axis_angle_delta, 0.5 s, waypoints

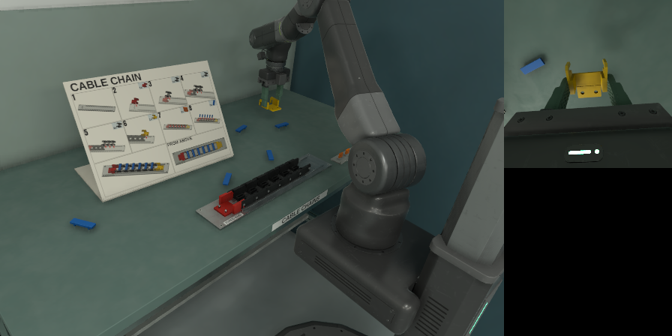R 664 -246 90, 0 1 -100, -2 -100 -1, 56. Base. Camera -262 686 593, 63 -59 -52, -65 -76 8

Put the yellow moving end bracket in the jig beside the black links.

position: -12.9 5.3 0.3; rotation: 0.03 0.02 1.00 40.7; gripper: 4.6
base: 0.0 0.0 0.0
